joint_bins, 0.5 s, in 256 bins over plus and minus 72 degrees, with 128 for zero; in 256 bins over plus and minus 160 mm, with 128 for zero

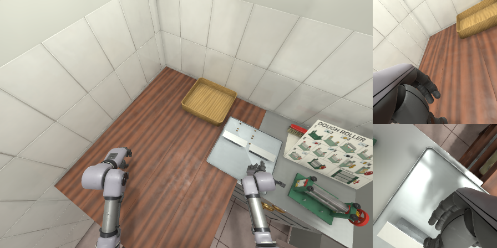R joints -15 9 95 -9 -56 -141, 392 -422 92, 78 -47 -41, -35 21 -91, 22, tips 15 28 124, 22 65 126, 5 65 125, -11 40 66, -27 38 59. L joints -15 6 125 4 -74 4, 390 291 218, 0 0 -100, -100 0 0, 33, tips 15 -23 124, 23 -71 126, 5 -71 126, -11 -40 66, -27 -37 59. Torso joints 746. Base. Head 0 63. Camera 223 0 939, 45 0 -89, 0 -100 0

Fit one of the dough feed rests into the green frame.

138 131 114 131 133 127 57 128 128 128 128 128 128 128 128 128 128 128 128 128 128 128 128 128 128 128 128 128 88 128 128 128 128 128 128 128 128 128 128 128 128 128 128 128 128 128 128 128 128 128
